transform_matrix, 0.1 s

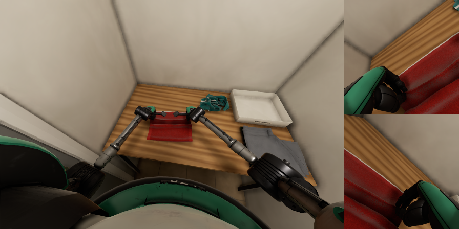R 563 -27 78, 4 1 -100, 99 12 4, 0, tips 18 42 123, 22 56 126, 5 55 125, -13 48 122, -28 51 109. L 535 208 71, 2 1 -100, -99 -12 -2, 0, tips 13 -43 122, 21 -56 125, 4 -55 125, -13 -49 121, -28 -51 109. Base. Head 9 52. Camera 104 11 709, 60 9 -79, 15 -99 0
right matrix: -0.119 0.992 0.040 0.563 0.993 0.118 0.012 -0.027 0.007 0.041 -0.999 0.078; gripper: 0.000; thumb: 0.018 0.042 0.123; index: 0.022 0.056 0.126; middle: 0.005 0.055 0.125; ring: -0.013 0.048 0.122; little: -0.028 0.051 0.109
left matrix: 0.124 -0.992 0.017 0.535 -0.992 -0.123 0.015 0.208 -0.013 -0.018 -1.000 0.071; gripper: 0.000; thumb: 0.013 -0.043 0.122; index: 0.021 -0.056 0.125; middle: 0.004 -0.055 0.125; ring: -0.013 -0.049 0.121; little: -0.028 -0.051 0.109
base: 0.000 0.000 0.000
head: 0.150 0.899

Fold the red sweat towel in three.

right matrix: -0.109 0.993 0.047 0.563 0.994 0.109 0.014 -0.028 0.009 0.048 -0.999 0.100; thumb: 0.021 0.077 0.103; index: 0.019 0.034 0.115; middle: 0.005 0.043 0.120; ring: -0.013 0.049 0.122
left matrix: 0.115 -0.993 0.024 0.538 -0.993 -0.114 0.017 0.209 -0.014 -0.026 -1.000 0.093; thumb: 0.020 -0.077 0.102; index: 0.019 -0.033 0.114; middle: 0.005 -0.044 0.119
head: 0.150 0.898
